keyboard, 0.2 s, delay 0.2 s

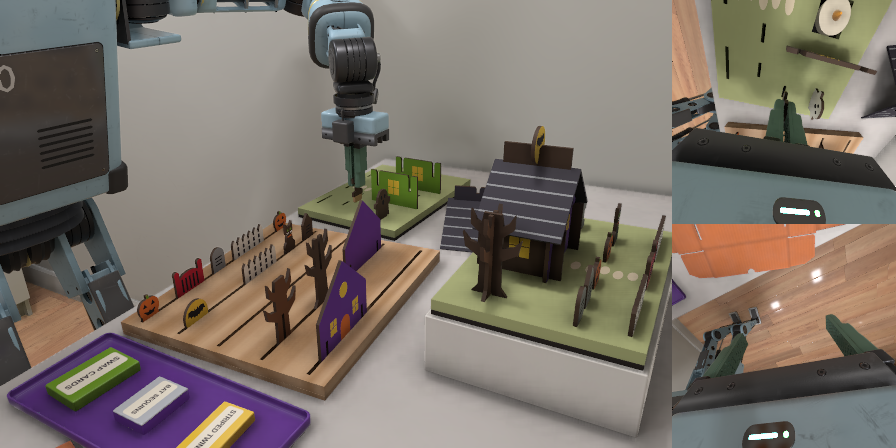R -647 178 353, 0 100 0, -67 0 -74, 110. L 19 351 1012, 0 100 0, 80 1 -59, 4. Base. Camera 1235, -2 40 92, 100 5 0

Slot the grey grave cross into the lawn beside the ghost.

L> f3 x4
